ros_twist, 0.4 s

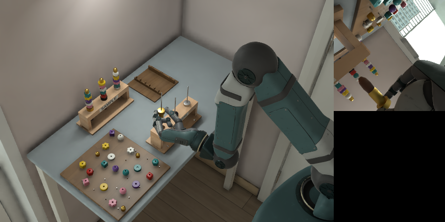R 553 130 151, 94 -32 14, 32 95 0, 8, tips 15 32 124, 15 65 125, 7 45 63. Base. Camera -91 673 1090, 51 -44 -74, -64 -76 2

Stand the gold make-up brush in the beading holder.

twist: {linear: {x: 0.000, y: -0.010, z: -0.053}, angular: {x: -0.01, y: -0.02, z: -0.03}}
gripper: {position: 0.000}
thumb: {thumb_x: -0.005, thumb_y: -0.015, thumb_z: 0.007}
index: {index_x: -0.003, index_y: 0.009, index_z: 0.004}
middle: {middle_x: 0.000, middle_y: 0.000, middle_z: 0.000}
cmd_vel: {linear: {x: 0.000, y: 0.000}, angular: {z: 0.000}}
